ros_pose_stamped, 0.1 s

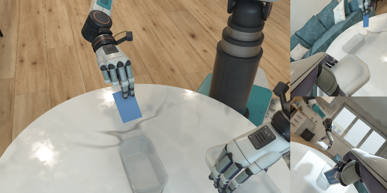R 482 -176 602, 34 45 -82, 52 64 57, 0, tips 15 43 121, 23 58 122, 5 51 122, -8 28 65, -17 31 56. L 577 143 582, 0 0 -100, -67 74 0, 93, tips 15 10 121, 21 -99 120, 4 -96 124, -12 -95 120, -28 -93 102. Camera 996 154 1097, -68 -37 -64, -48 88 0
right_pose: {position: {x: 0.4815, y: -0.1762, z: 0.6022}, orientation: {x: 0.317, y: 0.900, z: 0.284, w: 0.090}}
right_gripper: {position: 0.0000}
right_thumb: {thumb_x: 0.0153, thumb_y: 0.0427, thumb_z: 0.1206}
right_index: {index_x: 0.0227, index_y: 0.0580, index_z: 0.1216}
right_middle: {middle_x: 0.0054, middle_y: 0.0513, middle_z: 0.1223}
right_ring: {ring_x: -0.0080, ring_y: 0.0285, ring_z: 0.0645}
right_little: {little_x: -0.0169, little_y: 0.0309, little_z: 0.0561}
left_pose: {position: {x: 0.5771, y: 0.1427, z: 0.5819}, orientation: {x: -0.359, y: 0.933, z: -0.001, w: 0.000}}
left_gripper: {position: 0.0929}
left_thumb: {thumb_x: 0.0146, thumb_y: 0.0104, thumb_z: 0.1214}
left_index: {index_x: 0.0210, index_y: -0.0993, index_z: 0.1204}
left_middle: {middle_x: 0.0040, middle_y: -0.0957, middle_z: 0.1242}
left_ring: {ring_x: -0.0122, ring_y: -0.0947, ring_z: 0.1197}
left_little: {little_x: -0.0281, little_y: -0.0934, little_z: 0.1022}

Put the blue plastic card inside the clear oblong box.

right_pose: {position: {x: 0.5166, y: -0.1411, z: 0.6017}, orientation: {x: 0.335, y: 0.903, z: 0.256, w: 0.088}}
right_thumb: {thumb_x: 0.0137, thumb_y: 0.0507, thumb_z: 0.1174}
right_index: {index_x: 0.0228, index_y: 0.0550, index_z: 0.1206}
right_middle: {middle_x: 0.0052, middle_y: 0.0433, middle_z: 0.1182}
right_ring: {ring_x: -0.0082, ring_y: 0.0286, ring_z: 0.0641}
right_little: {little_x: -0.0164, little_y: 0.0309, little_z: 0.0566}
left_pose: {position: {x: 0.5771, y: 0.1424, z: 0.5819}, orientation: {x: -0.358, y: 0.934, z: -0.001, w: 0.000}}
left_gripper: {position: 0.0777}
left_thumb: {thumb_x: 0.0128, thumb_y: -0.0246, thumb_z: 0.1225}
left_index: {index_x: 0.0208, index_y: -0.0867, index_z: 0.1233}
left_middle: {middle_x: 0.0046, middle_y: -0.0810, middle_z: 0.1241}
left_ring: {ring_x: -0.0115, ring_y: -0.0855, ring_z: 0.1207}
